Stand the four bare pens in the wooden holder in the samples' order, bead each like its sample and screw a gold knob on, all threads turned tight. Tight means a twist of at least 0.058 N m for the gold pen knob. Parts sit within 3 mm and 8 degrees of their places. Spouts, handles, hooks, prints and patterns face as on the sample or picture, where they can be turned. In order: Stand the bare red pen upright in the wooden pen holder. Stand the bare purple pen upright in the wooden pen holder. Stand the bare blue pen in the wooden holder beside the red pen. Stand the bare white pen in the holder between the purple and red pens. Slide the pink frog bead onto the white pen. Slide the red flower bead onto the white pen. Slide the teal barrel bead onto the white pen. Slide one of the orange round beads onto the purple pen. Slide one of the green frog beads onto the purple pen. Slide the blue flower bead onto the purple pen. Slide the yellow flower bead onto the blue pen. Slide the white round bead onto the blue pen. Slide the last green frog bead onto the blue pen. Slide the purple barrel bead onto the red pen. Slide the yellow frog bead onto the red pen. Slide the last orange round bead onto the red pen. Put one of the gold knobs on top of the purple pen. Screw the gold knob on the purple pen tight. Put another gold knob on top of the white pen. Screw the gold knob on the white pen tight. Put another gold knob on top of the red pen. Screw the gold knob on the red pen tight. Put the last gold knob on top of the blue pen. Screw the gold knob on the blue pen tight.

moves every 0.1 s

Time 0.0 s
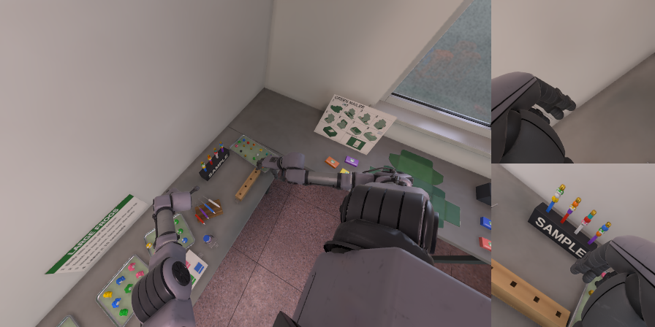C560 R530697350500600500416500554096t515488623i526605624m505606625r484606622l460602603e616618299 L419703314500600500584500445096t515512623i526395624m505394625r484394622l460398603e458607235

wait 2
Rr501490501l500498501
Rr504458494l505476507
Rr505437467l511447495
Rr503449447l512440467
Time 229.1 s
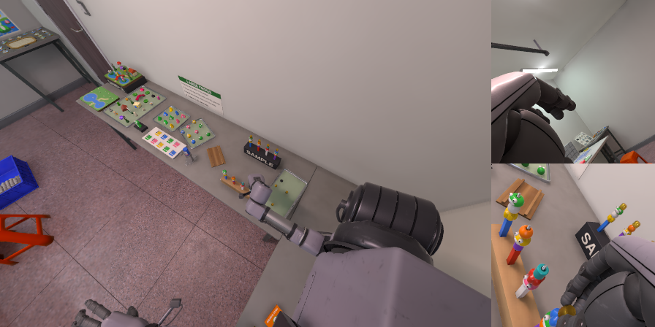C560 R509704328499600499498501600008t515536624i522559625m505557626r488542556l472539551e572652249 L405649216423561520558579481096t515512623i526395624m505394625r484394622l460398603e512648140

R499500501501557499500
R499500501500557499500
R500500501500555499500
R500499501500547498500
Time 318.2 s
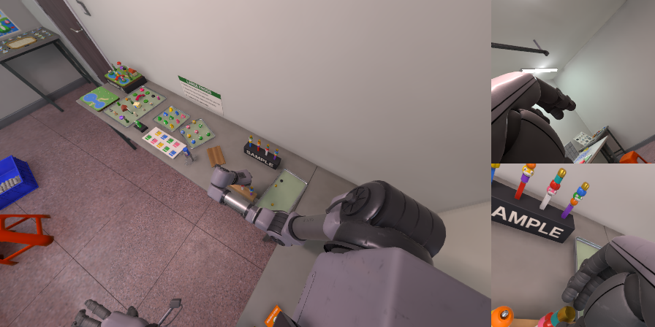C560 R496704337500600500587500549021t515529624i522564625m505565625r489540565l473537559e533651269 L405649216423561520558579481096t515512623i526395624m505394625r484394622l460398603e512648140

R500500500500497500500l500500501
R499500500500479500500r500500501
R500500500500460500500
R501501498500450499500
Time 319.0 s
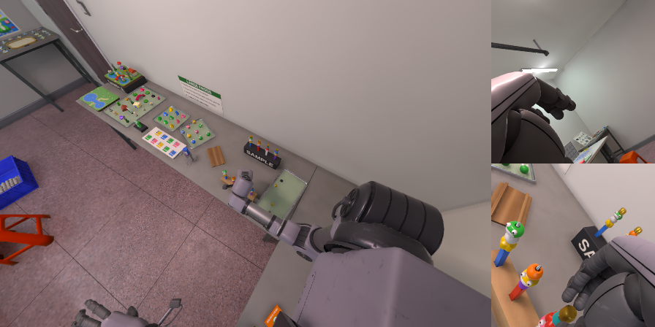C560 R495704337501600500495500600021t515529624i522564625m505565625r489540566l473537560e554654257 L405649216423561520558579481096t515512623i526395624m505394625r484394622l460398603e512648140

R501500500500447501500
R501499500500448501500
R501499501500448501500
R501499501500447501500
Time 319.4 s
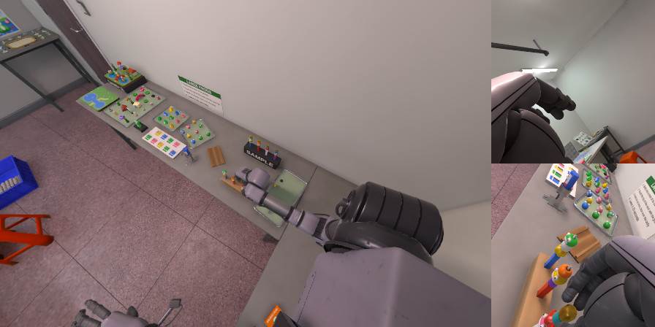C560 R496705337501600500428501569021t515529624i522564625m505565625r489540566l473537560e572652265 L405649216423561520558579481096t515512623i526395624m505394625r484394622l460398603e512648140

R500499501500449501500
R500499500499458501500
R499498500499467501500
R500499500499481501500
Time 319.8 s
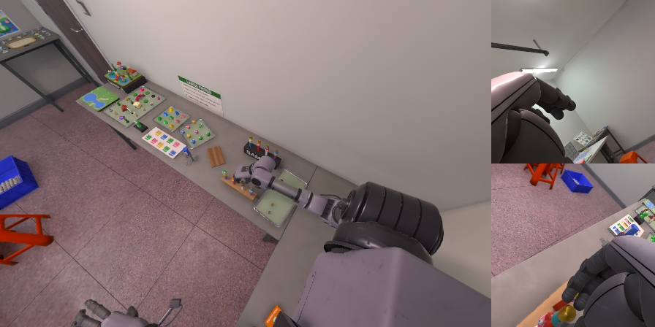C560 R496704337501600501402500521021t515529624i522564625m505565625r489540566l473537560e581648280 L405649216423561520558579481096t515512623i526395624m505394625r484394622l460398603e512648140

hold
R500500500
Rt500501500i500499500m500499500
Rt500504500i500496500m500495500
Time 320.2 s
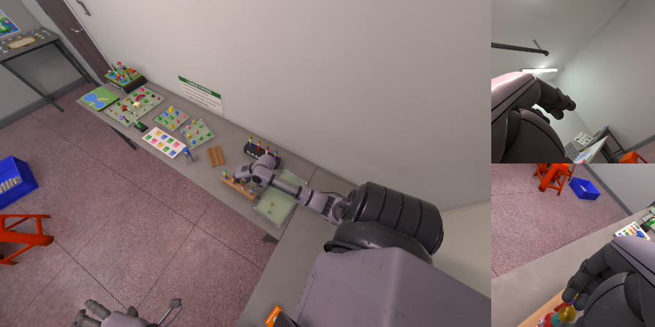C560 R496704337500600500402500519020t515530624i522564625m505564625r489540566l473537560e582647283 L405649216423561520558579481096t515512623i526395624m505394625r484394622l460398603e512648140

hold
Rt500504500i500496500m500495500
Rt500503500i500496500m500495500
Rt500503500i500495500m500495500
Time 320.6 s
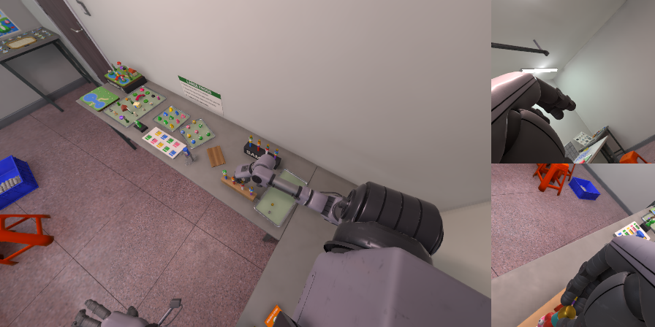C560 R496704337500600500402500519011t515533624i522560625m505558626r489540566l473537560e582647283 L405649216423561520558579481096t515512623i526395624m505394625r484394622l460398603e512648140

Rt500499500i500501500m500495500
Rt501507498i500497499m500498499r500500499
Rt502520493i499492497m500493496r500500497l500500498
Rt503524491i499489496m500491495
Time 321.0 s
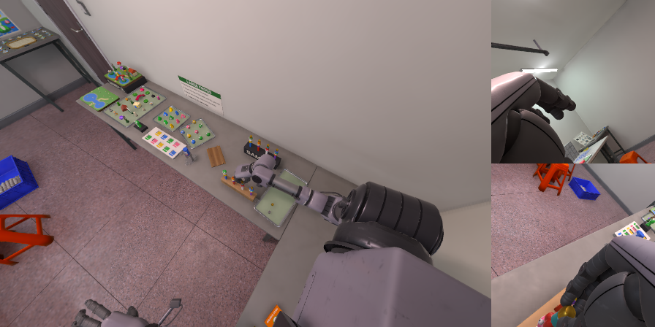C560 R496704337500600500402500519008t515535624i521559625m505557625r489540564l473537559e582647283 L405649216423561520558579481096t515512623i526395624m505394625r484394622l460398603e512648140

R500500500500501500500i499489496m500491495r500500497l500500497
R500500500500508500500i499487496m500489495r500500497
R500500500500515500500t503522491i499487495m500489494r500500497l500500498
R500500499500519500500r500500497l500500498
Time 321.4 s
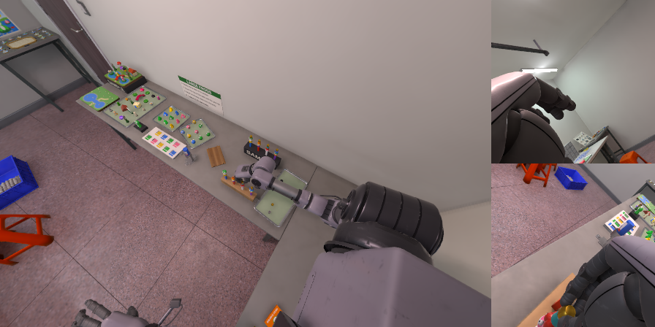C560 R496704337500600500405500532007t514535624i521558625m505556625r489540561l473537556e581648280 L405649216423561520558579481096t515512623i526395624m505394625r484394622l460398603e512648140

R500500499500520500500
R500500500501521500500t504521492i499489496m500490495r500501497l500500498
R500500500501520500500t505524490i499487495m500488494l500501498
R500500500500519500500t506523491i499488495m500489494r500501498l500501498
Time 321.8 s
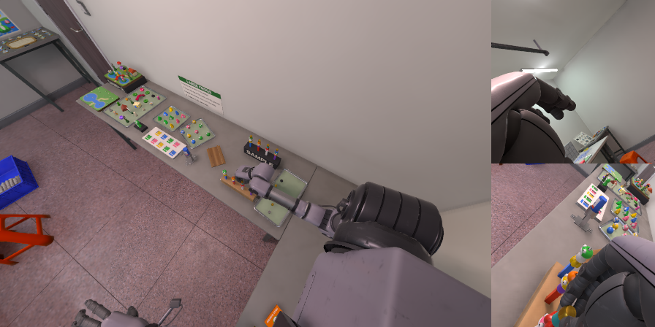C560 R496704337500600500419499558007t512535624i521558625m505556625r488541558l473538553e578650272 L405649216423561520558579481096t515512623i526395624m505394625r484394622l460398603e512648140

R500500500500520499500t506521492i499489496m500490495r500501498l500501498
R500500500500520499500t507523491i499488495m500489494r500501499
R500500500500520500500t507526489i499487494m500487493r500501499l500501499
R500500500500520500500t507529487i499485494m500486492r500501499l500501499
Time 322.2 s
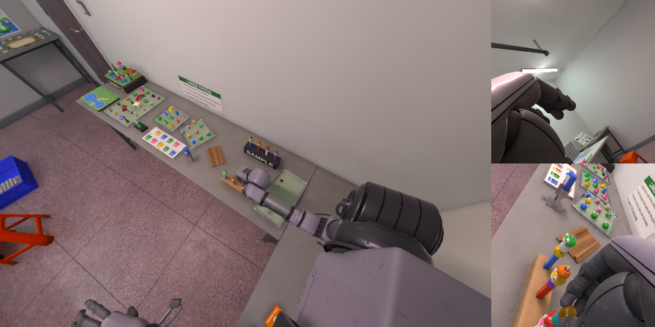C560 R496704337500600500439500579007t513535624i521557625m505557625r488542556l472539552e573652265 L405649216423561520558579481096t515512623i526395624m505394625r484394622l460398603e512648140

R500500500500519500500t507530486m500485492l500501499
R500500500500516500500t508530486r500501500l500501499
R500500500500513499500i499485494
hold
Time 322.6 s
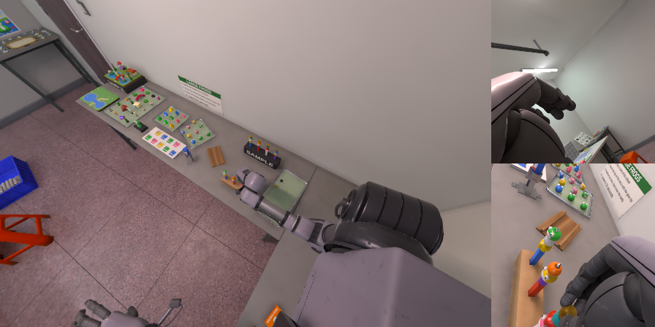C560 R496704337500600500457500590006t513536623i521558625m505557625r488543556l472540551e567653260 L405649216423561520558579481096t515512623i526395624m505394625r484394622l460398603e512648140

R500500500500502500500
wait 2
Rt506523491i499488495m500488494
R500500500t502508498i500496499m500496499
Rt500499500i500501500m500501500
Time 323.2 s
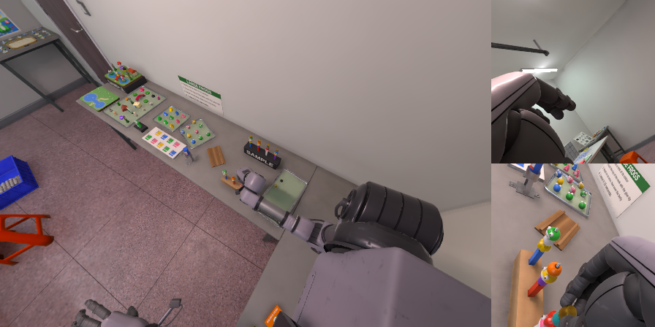C560 R496704337500600500457500590007t513535624i521558625m505557625r488543556l472540550e567653260 L405649216423561520558579481096t515512623i526395624m505394625r484394622l460398603e512648140

hold
Ri500501500
Rt501500500m500501500
Rt501498500i500502500m500503500
Rt501494500i501507500m500508500r500499503l500499502
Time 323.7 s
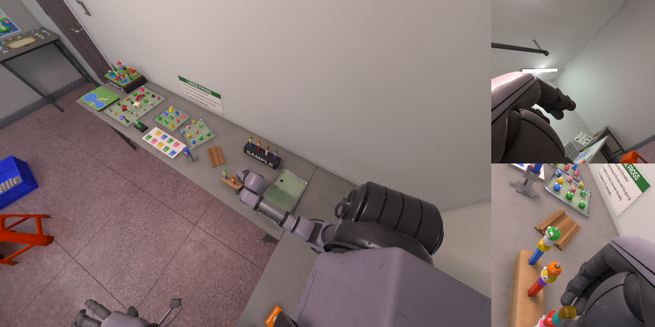C560 R496704337500600500457500590012t513533624i522560626m505559625r488543556l472540550e567653260 L405649216423561520558579481096t515512623i526395624m505394625r484394622l460398603e512648140

Rt502493500i501508499r500498506l500499504
Rt501496500i500504500m500504500r500497507l500499505
Rr500498506l500499505
Rr500499504l500499504
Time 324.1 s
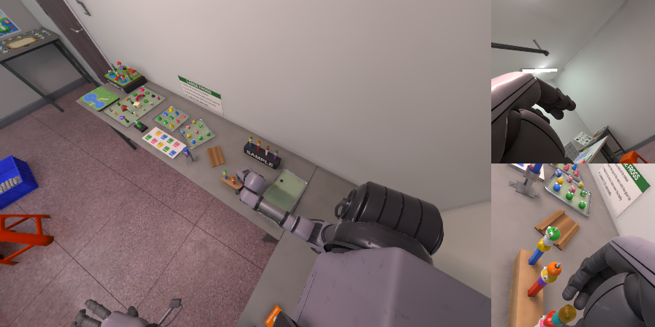C560 R496704337500600500457500590024t514527624i522567625m505566625r489540563l473539556e567653260 L405649216423561520558579481096t515512623i526395624m505394625r484394622l460398603e512648140

Rl500499503
Rr500500502l500499502
Rr500500501
R500499500l500500501
R500496500
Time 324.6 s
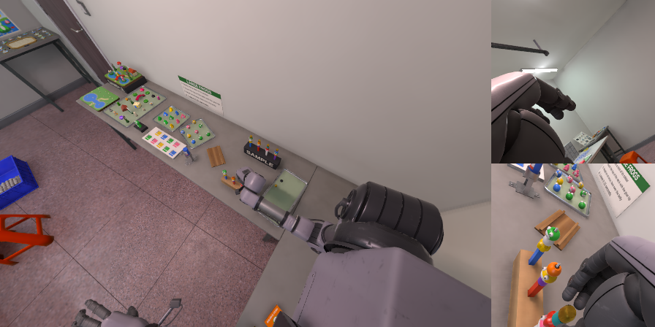C560 R496704337500600500457500590024t514527624i522566625m505566625r489540566l473538559e567653260 L405649216423561520558579481096t515512623i526395624m505394625r484394622l460398603e512648140

R501491500
R506487501500497500500
R511485502500494500500
R517490503500489500500
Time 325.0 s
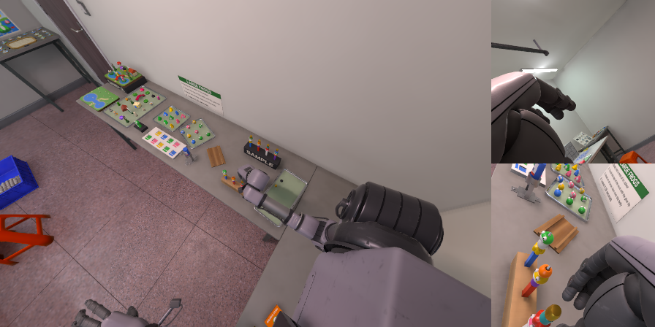C560 R499699337500600500452500588024t514527624i522566625m505566625r489540566l473538560e571653262 L405649216423561520558579481096t515512623i526395624m505394625r484394622l460398603e512648140

R520496504500485500500
R521502504500483500500
R520506504500481500500i500499500
R519508503500481500500t501502500i500498499m500498499
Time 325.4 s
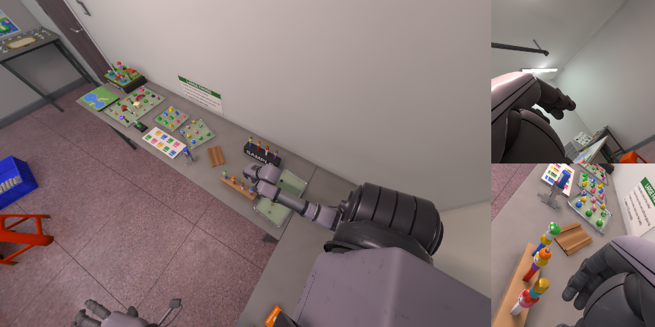C560 R507700339500600500431500572024t514527624i522566625m505566625r489540566l473538560e587648270 L405649216423561520558579481096t515512623i526395624m505394625r484394622l460398603e512648140

R519508503500482500500t501506499i500496499m500496499r500500498l500500498
R520509503500481500500t500499500i500501500m500500501r500500501l500499500
R520510504499481500500t500502500i500499500m500499500r500501500l500499500
R519510504499481500500t500498501i500502501m500502501r500500501l500500501
